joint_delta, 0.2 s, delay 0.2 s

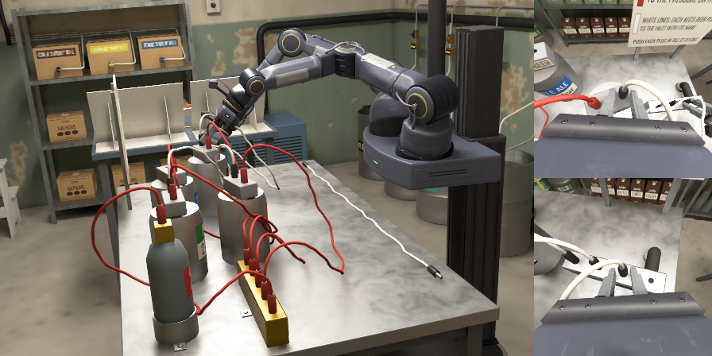R joints 7 62 -19 69 72 29 -106, 710 -268 882, 62 33 -71, 47 -88 -1, 25. L joints -62 92 -88 75 -93 -40 158, 685 -27 1027, 71 -2 -70, -4 -100 0, 25. Torso joints 580. Base. Camera 655 1707 1447, -8 -95 -31, -99 11 -7

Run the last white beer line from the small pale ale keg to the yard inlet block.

R509457506558506494457500 L452467517560469497484500 T501 B500500500
